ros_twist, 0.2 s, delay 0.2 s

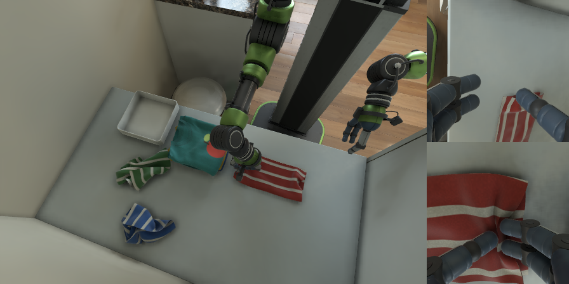R 472 -137 16, 0 0 -100, 12 -99 0, 2, tips 0 -9 141, 12 11 143, -12 10 143. L 292 150 127, 42 6 -91, 89 14 42, 36, tips 0 27 146, 12 -26 146, -12 -26 147. Base. Camera 709 -109 831, -32 -20 -93, -43 90 -5

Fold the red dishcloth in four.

right_twist: {linear: {x: 0.000, y: 0.000, z: 0.000}, angular: {x: 0.00, y: 0.00, z: 0.00}}
right_gripper: {position: 0.025}
right_thumb: {thumb_x: 0.000, thumb_y: -0.004, thumb_z: 0.005}
right_index: {index_x: 0.000, index_y: 0.000, index_z: 0.000}
right_middle: {middle_x: 0.000, middle_y: 0.000, middle_z: 0.000}
left_twist: {linear: {x: 0.000, y: 0.000, z: 0.000}, angular: {x: 0.00, y: 0.00, z: 0.00}}
left_gripper: {position: 0.036}
left_thumb: {thumb_x: 0.000, thumb_y: 0.000, thumb_z: 0.000}
left_index: {index_x: 0.000, index_y: 0.000, index_z: 0.000}
left_middle: {middle_x: 0.000, middle_y: 0.000, middle_z: 0.000}
cmd_vel: {linear: {x: 0.000, y: 0.000}, angular: {z: 0.00}}
